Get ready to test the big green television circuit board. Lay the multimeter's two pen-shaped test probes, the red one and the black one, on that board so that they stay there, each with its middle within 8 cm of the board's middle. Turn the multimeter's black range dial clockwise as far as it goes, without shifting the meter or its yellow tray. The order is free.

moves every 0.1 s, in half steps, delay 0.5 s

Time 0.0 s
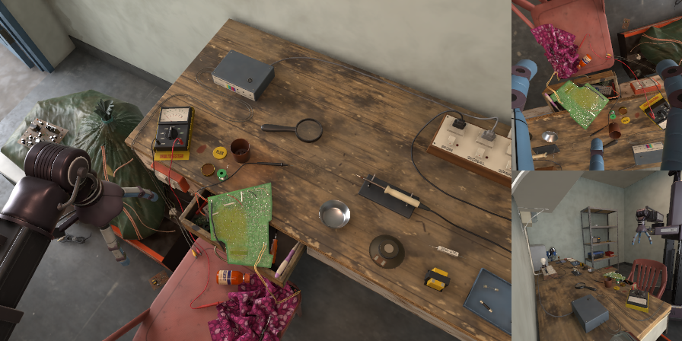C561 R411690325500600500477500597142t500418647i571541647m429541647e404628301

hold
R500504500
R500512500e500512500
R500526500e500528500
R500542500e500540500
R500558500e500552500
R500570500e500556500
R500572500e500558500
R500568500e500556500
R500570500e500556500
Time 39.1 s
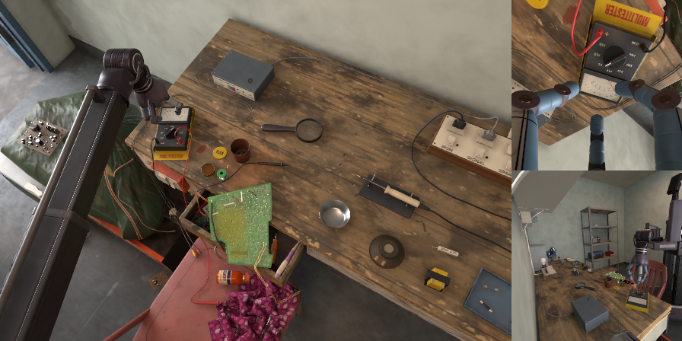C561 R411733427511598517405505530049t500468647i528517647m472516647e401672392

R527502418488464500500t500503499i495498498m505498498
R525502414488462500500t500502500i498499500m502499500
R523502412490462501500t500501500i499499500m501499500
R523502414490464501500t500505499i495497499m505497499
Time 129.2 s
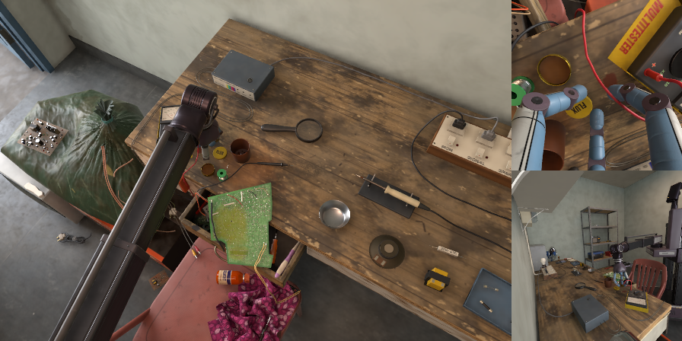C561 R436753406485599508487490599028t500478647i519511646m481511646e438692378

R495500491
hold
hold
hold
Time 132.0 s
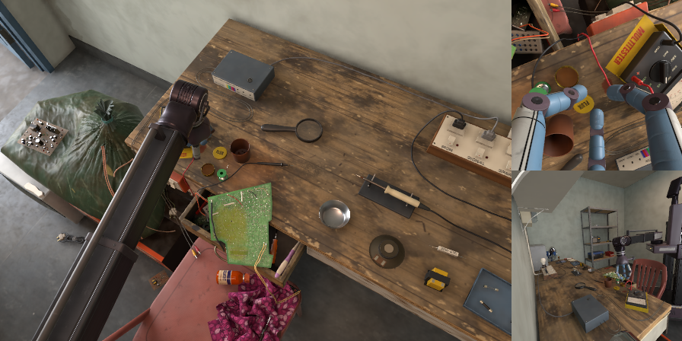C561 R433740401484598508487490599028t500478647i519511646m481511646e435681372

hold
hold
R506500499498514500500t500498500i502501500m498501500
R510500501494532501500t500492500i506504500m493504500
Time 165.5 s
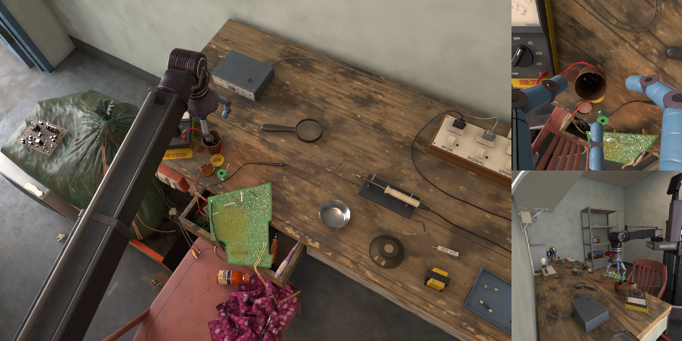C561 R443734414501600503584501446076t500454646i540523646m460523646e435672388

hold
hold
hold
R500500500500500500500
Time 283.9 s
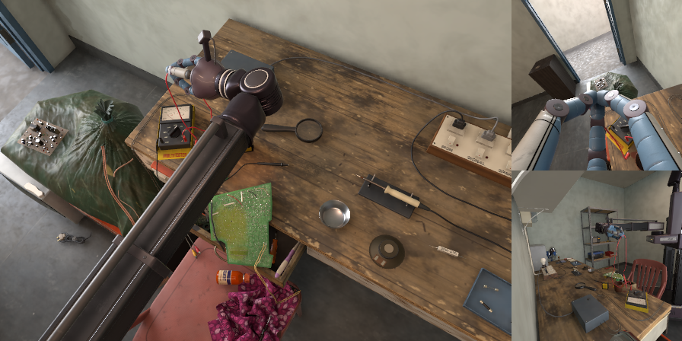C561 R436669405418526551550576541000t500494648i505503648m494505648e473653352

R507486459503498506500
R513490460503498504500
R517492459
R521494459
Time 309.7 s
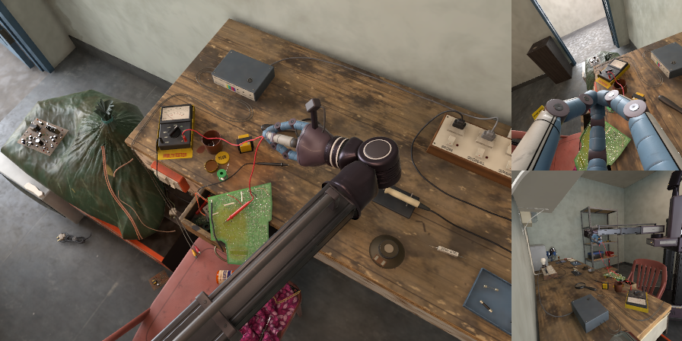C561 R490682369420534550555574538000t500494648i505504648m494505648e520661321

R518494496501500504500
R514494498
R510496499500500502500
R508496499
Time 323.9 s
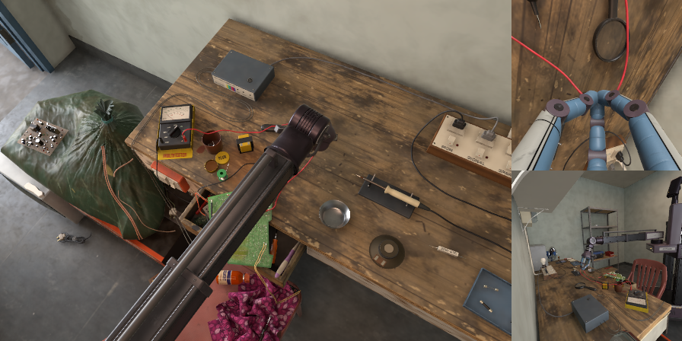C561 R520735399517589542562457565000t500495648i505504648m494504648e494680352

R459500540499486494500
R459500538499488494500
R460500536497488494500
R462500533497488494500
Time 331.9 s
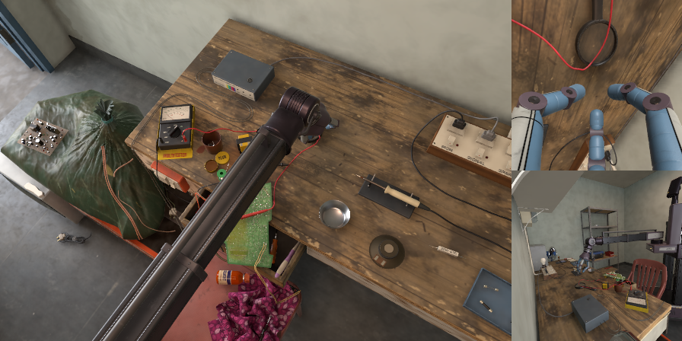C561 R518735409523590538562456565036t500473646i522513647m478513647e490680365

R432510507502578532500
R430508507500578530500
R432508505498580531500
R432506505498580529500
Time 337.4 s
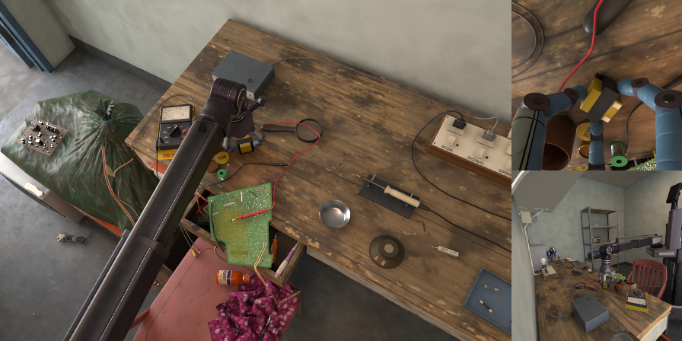C561 R465755412503600508519507402044t500479646i531517646m471516646e453694384

R502496500
R502482500e500484498
R500464500e500466498
R500444498e498452498
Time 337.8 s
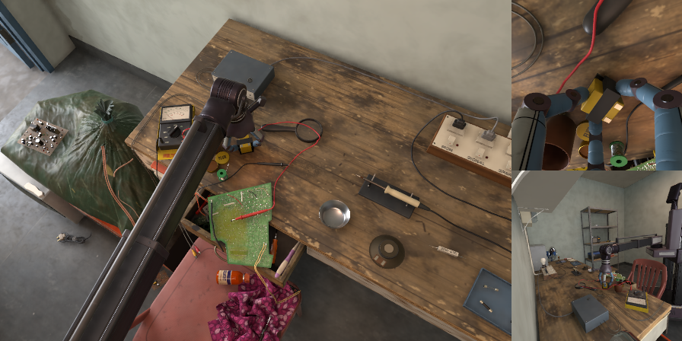C561 R465755412503600508519507402041t500481645i531516646m472514646e454694384

R498430498e497444496
R500428500t500509496i480492493m520493493e497442496
R500428500e500442498
R500434500e500444500
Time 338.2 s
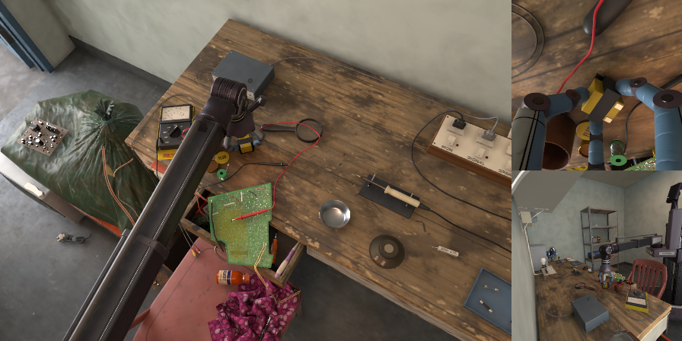C561 R465754412503600508519507402040t500482645i531516646m472515646e454693384

R500446500e500448500
hold
R500484500
hold
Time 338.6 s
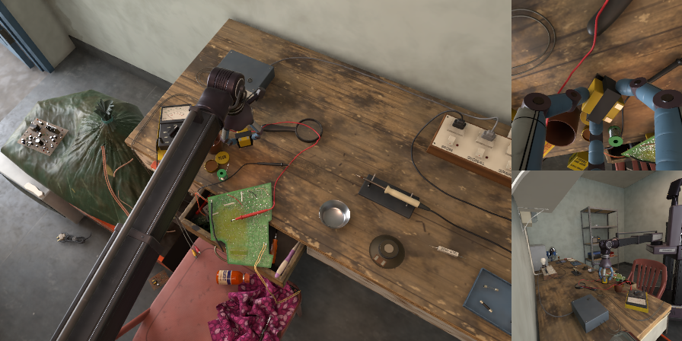C561 R465744412503600508519507402040t500482645i531516646m472515646e454684384

hold
R525500489500502500500i479492492m520493492
R551500475500506500500
R589500458500510500500
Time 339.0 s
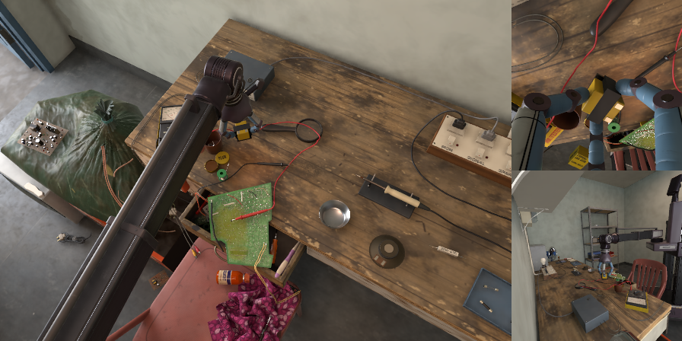C561 R465736412503600508519507402040t500482645i531516646m472515646e454675384

R612498445500514500500
R626498435500516500500
R630500430500518500500
R629500426500518500500
R629498424500518498500t500508497i478493492m521494492
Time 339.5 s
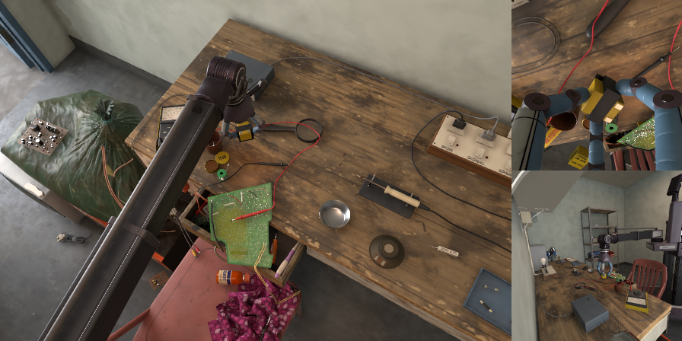C561 R468736410503600508518507402040t500482645i531516646m472515646e457675383

R627500421500516498500
R624500417500516498500
R622498413500516500500
R619498411500518500500
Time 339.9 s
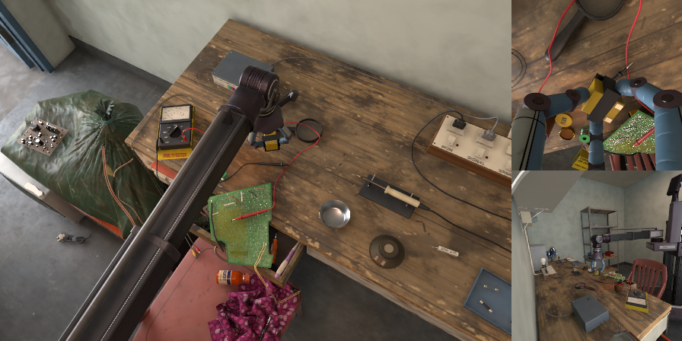C561 R488736400503600507509507401040t500482645i531516646m472515646e474675374

R617498408500518500500
R615500406500516498500
R612500402500516498500
R610500401500516498500
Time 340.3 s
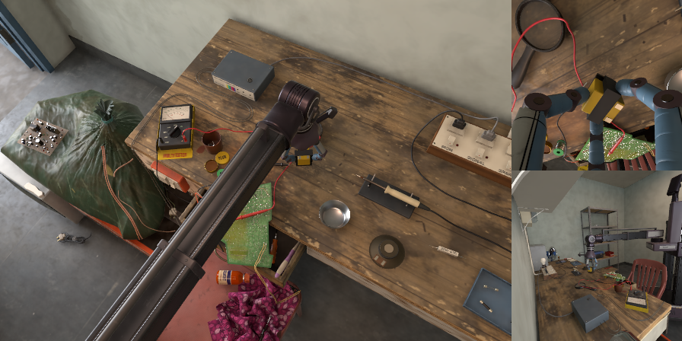C561 R510736387505600507499507400040t500482645i531516646m472516646e493675362

R607500397500518500500
R605498395500518500500
R603498392498518500500t500507497i477493491
R598498390498516500500
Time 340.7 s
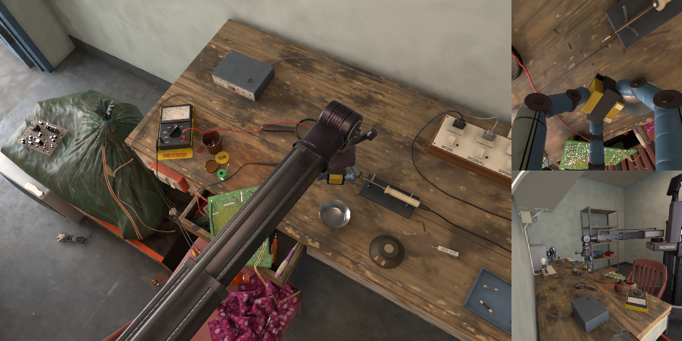C561 R530736372505600507489507401040t500482645i531516646m472516646e511675349

R596500386498516500500
R594500385500516500500t500506497i478494492m522494492
R591500381500516498500
R587500379500516498500
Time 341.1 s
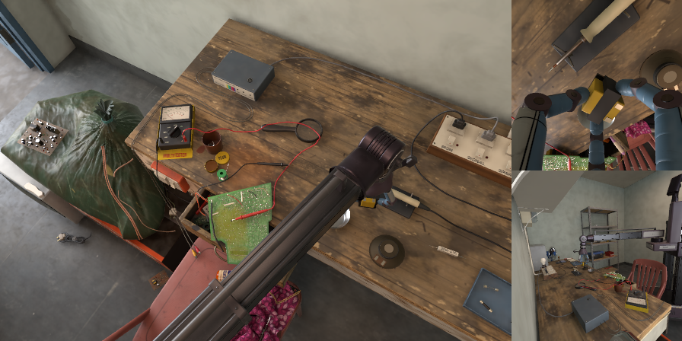C561 R549736355506600506479507403040t500482645i531516646m472516646e527675334

R579500385500516498500
R569498396500514500500
R552498418500512500500
R535500443500508500500t500506498
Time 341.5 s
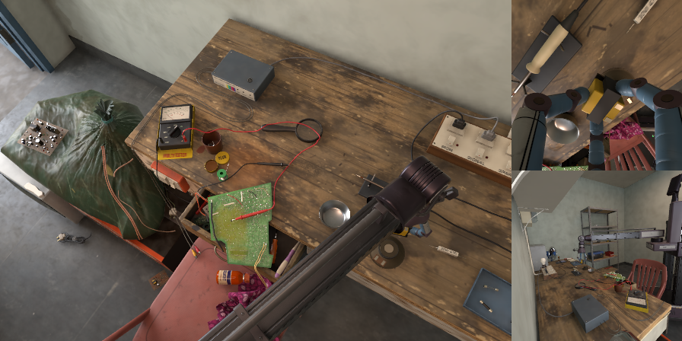C561 R566736336506600505469507405040t500482645i531516646m472516646e542675317

R518500469
R508500485
hold
Rm522495491
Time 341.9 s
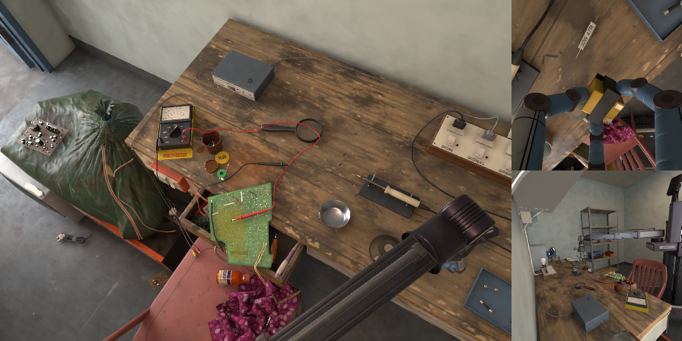C561 R580736316507600505461507408040t500482645i531516646m472516646e554675300

R500498500
Rt500505497
hold
R500500500t500505498m522495492
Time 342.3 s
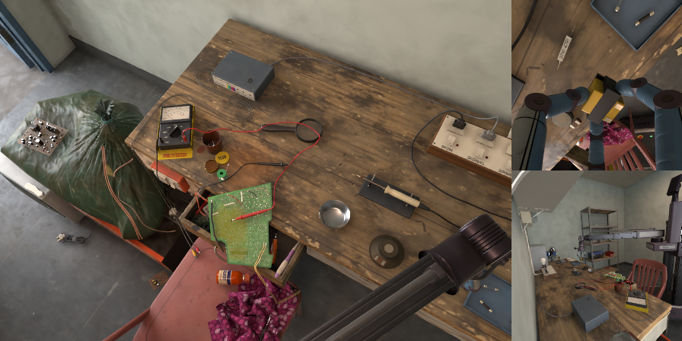C561 R584736309507600505458507410041t500481645i531516646m472516646e558675293

R500510500e500512500
R500526500e500528500
R500546500e500544502
R500560500e502554502
R500568500i477494491e502556502
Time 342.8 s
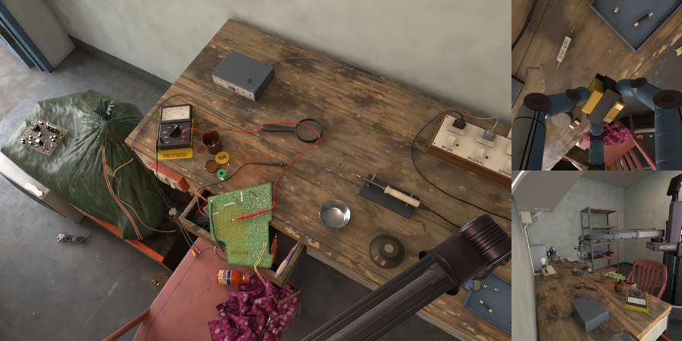C561 R584736309507600504458507410041t500481645i531516646m473516646e558675293

R500568500e502558502
R500562500t500505498e500556500
R498550500e498552500
hold
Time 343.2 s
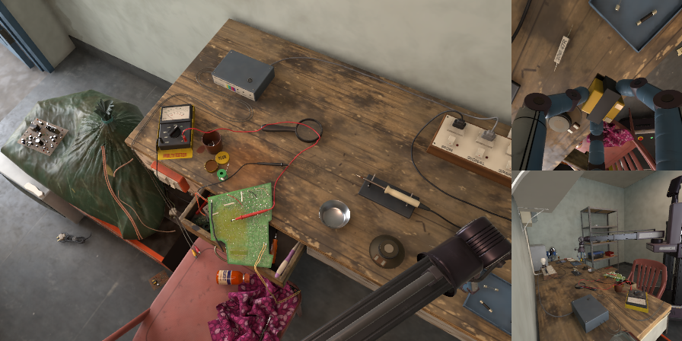C561 R585741309507600504458507410041t500481645i531516646m473516646e558678293

hold
hold
Rt500504498
hold
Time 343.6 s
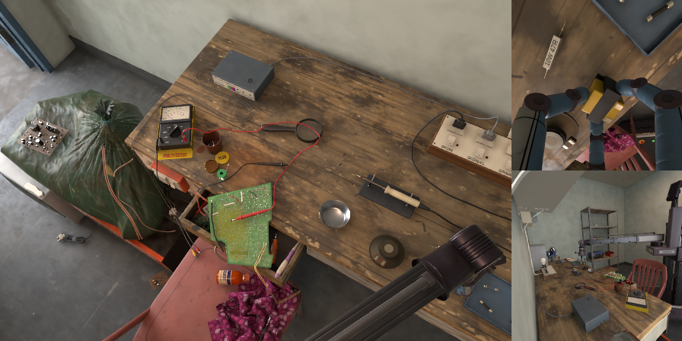C561 R585751309507600504458507410041t500481645i531516646m473516646e559688293

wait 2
R500500498
R500502498
R500506500
R500508500
R500510500
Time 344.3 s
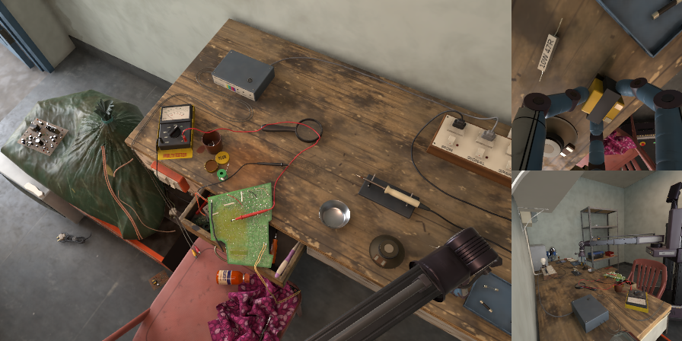C561 R584754309507600504458507410041t500481645i531516646m473516646e558692293

R500510500
R500508500
R500498500m522496492
hold
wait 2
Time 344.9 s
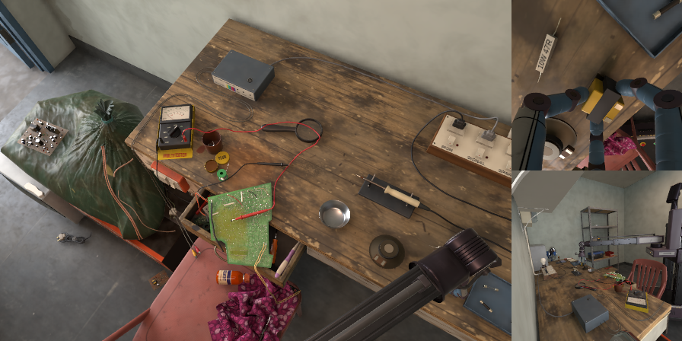C561 R584755309507600504458507410041t500481645i531516646m473516646e558694293

hold
Ri479493492m520494492
R500500500t500502499i489497497m510498497
Rt500499500i500500501m500500501
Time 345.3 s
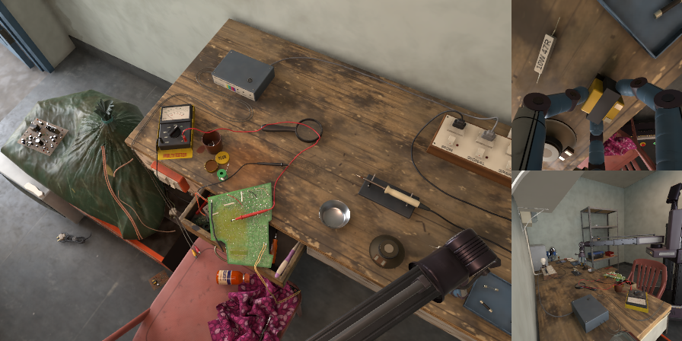C561 R584755309507600504458507410041t500481645i531516646m473515646e559694293

Ri501501500m499501500
Rt500498500i501501500m499501500
Rt500498500i501501499m499501499
Rt500497500i502502500m498502500
Rt500486501i508506500m492505500
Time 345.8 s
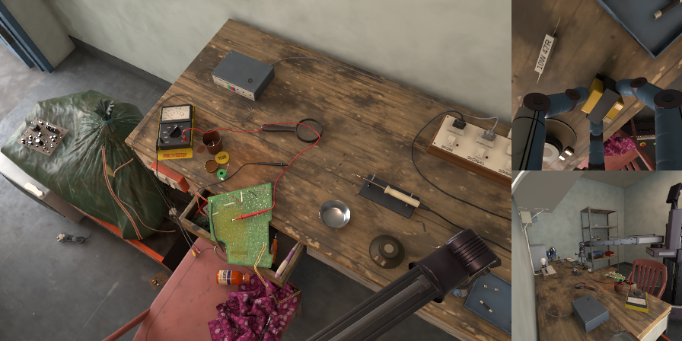C561 R584755309507600504458507410041t500481645i531516646m472515646e558694293

Rt500481501i510508501m490506501
Rt500484500i507506500m492505500
Rt500491500i502502500m497502500
Ri498499500m501500500
Ri497498500
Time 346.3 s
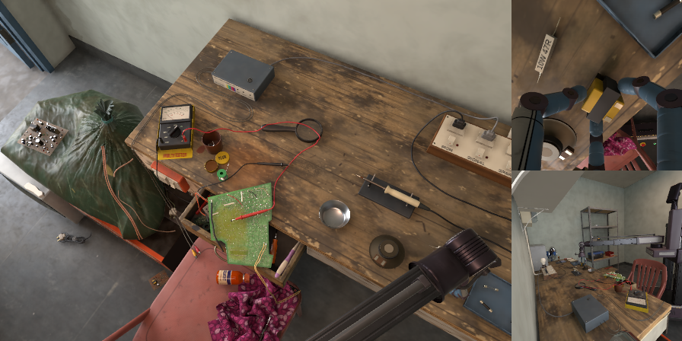C561 R584755309507600504458507410047t500478646i534517646m470517646e558694293

Ri496498500
hold
hold
hold
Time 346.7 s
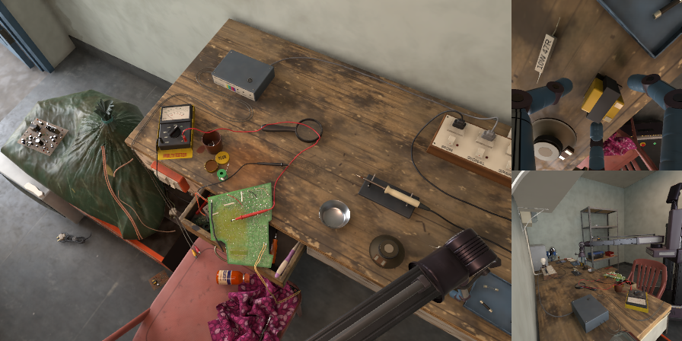C561 R584755309507600504458507410074t500459646i542524646m461522646e558694293

R500496500i499499500
R500482500e500484500
R500464500e500466500
R500444500e498452498
R500432500e498444498
R500428500e498442498
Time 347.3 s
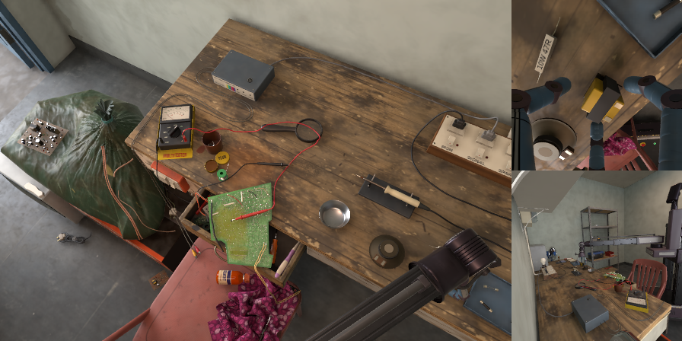C561 R584755309507600504458507410070t500458646i538522647m463522646e558694293

R500430500e498444498
R500436500e500444500
R500450500e502450500
hold
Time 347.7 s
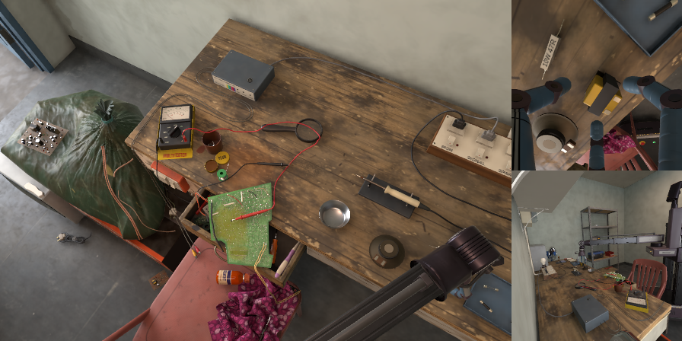C561 R584751309508600504458507410070t500458646i537521647m463522646e558689293

hold
hold
R483500522498486500500t500501500i499500500m501499500
R464500549498468500500t500507500i494497500m506497500
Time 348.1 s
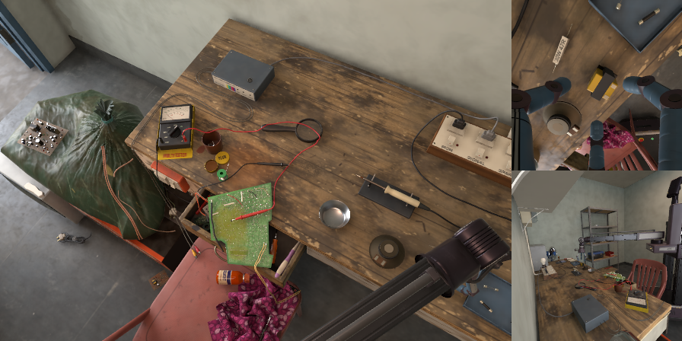C561 R584740309508600505458508410070t500458646i537521647m463522646e558679293

R437500587496446501500t500512500i490494500m510494500
R419500608496430499500t500512500i490494500m510494500
R403500622494420499500t500512500i489494500m510494500
R398500625494416499500t500501500i498499500m502499500
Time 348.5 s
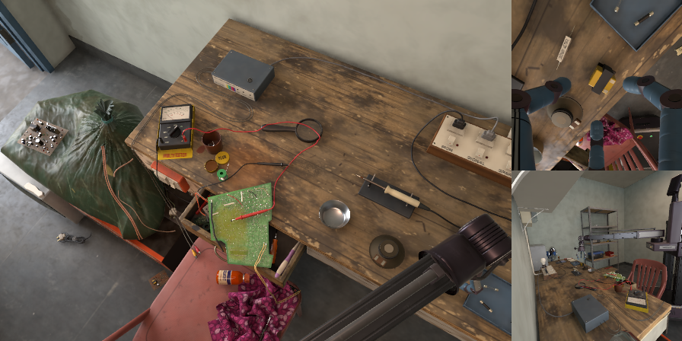C561 R584737309507600504458507410070t500458646i537521647m463522646e558675293

R393500623494416501500t500506498i492495497m508495497
R391500619496416501500t500503500i497498500m503498500
R386500616496414501500i497498500m503498500
R384500612496414501500t500499501i501501501m499500501
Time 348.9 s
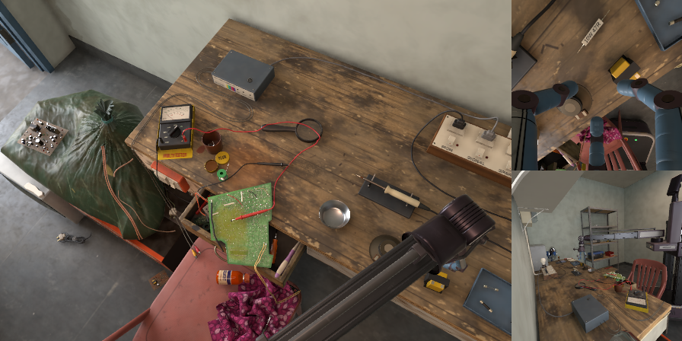C561 R576737321506600504482505402050t500468647i529517647m471517647e551675304

R381500609496414501500t500505498i493496497m507496497
R379500605496416501500t500501500i499500500m501500500
R376500601496416501500t500504499i496498499m504498499
R372500598496416501500t500508497i491495496m509495496
